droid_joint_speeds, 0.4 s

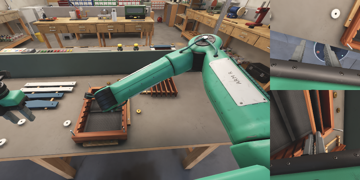R joints 102 11 -110 113 -130 86 -155, 572 24 102, 71 -7 -70, 70 -7 71, 5. L joints 100 74 -88 124 99 -98 50, 446 361 178, 0 -1 -100, 0 -100 1, 45. Torso joints 606. Base. Head -10 42. Camera 137 -12 543, 73 -13 -67, -17 -98 0

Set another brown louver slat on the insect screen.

[-0.05, 0.04, -0.04, -0.06, -0.09, -0.12, -0.02, 1.00, 0.00, 0.00, 0.00, 0.00, 0.00, 0.00, 0.00, 0.59, 0.000, 0.000, 0.000, 0.000, 0.00, 0.00]
